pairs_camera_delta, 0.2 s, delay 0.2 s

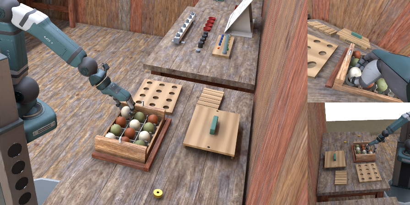R -115 26 1413, 16 70 70, 86 25 -45, 33, tips 15 22 124, 22 70 126, 4 70 125. Base. Camera 858, 6 -84 -54

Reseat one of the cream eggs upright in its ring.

position x=-1 y=+0 z=-1 rotation rx=+3.0 ry=+4.2 rz=+1.0 grip=-15 thumb thumb_x=+1 thumb_y=+13 thumb_z=-2 index index_x=-1 index_y=-8 index_z=-2 middle middle_x=+0 middle_y=-4 middle_z=-1 | base forward=+0 left=+0 turn_left=+0.0
